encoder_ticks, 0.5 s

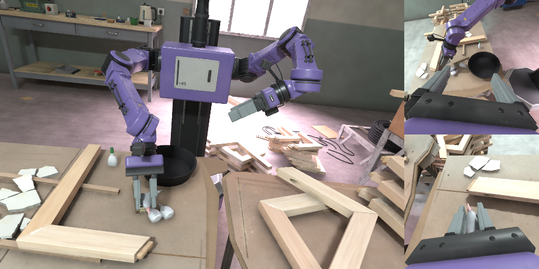R joints 97 14 62 50 84 43 16, 779 -113 85, 62 16 -77, 25 -97 0, 28. L joints 133 22 27 67 48 -86 92, 602 109 285, -5 -82 -57, -95 22 -24, 94. Torso joints 508. Camera 1249 -31 545, -88 7 -46, 2 99 11
3151,2208,2749,2619,3000,2541,2235,28,3556,2302,2351,2815,2590,1064,3092,94,508

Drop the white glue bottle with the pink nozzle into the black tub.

3315,2343,2677,3016,2870,2584,2467,24,3556,2302,2351,2814,2590,1064,3092,94,508
